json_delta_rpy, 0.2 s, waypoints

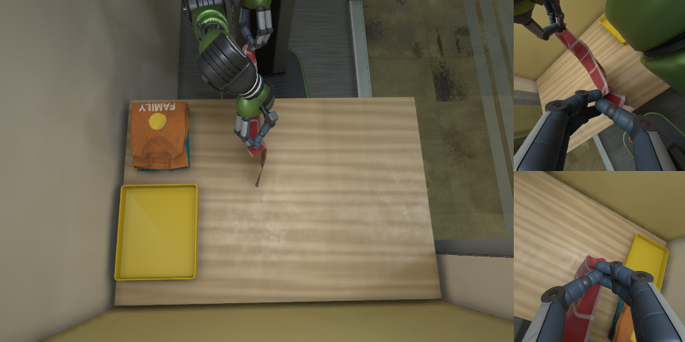R 579 -141 347, 52 -6 -85, 33 -90 27, 0, tips 0 -4 142, 12 3 144, -12 5 144. L 325 -104 354, 66 -10 -74, -62 -62 -47, 0, tips 0 3 141, 12 -5 145, -12 -2 143. Base. Camera 820 -185 1093, -22 5 -97, 16 99 1

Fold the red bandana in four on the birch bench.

{"right": {"position": {"x": 0.0, "y": 0.1, "z": 0.1}, "thumb": {"thumb_x": 0.0, "thumb_y": 13.3, "thumb_z": -7.1}, "index": {"index_x": 0.0, "index_y": -9.8, "index_z": -5.9}, "middle": {"middle_x": 0.0, "middle_y": -12.7, "middle_z": -6.1}}, "left": {"position": {"x": 0.0, "y": 0.3, "z": 0.0}, "thumb": {"thumb_x": 0.0, "thumb_y": -11.5, "thumb_z": -6.3}, "index": {"index_x": 0.0, "index_y": 13.7, "index_z": -7.3}, "middle": {"middle_x": 0.0, "middle_y": 9.8, "middle_z": -4.9}}, "base": {"forward": 0.0, "left": 0.1, "turn_left": 0.0}}
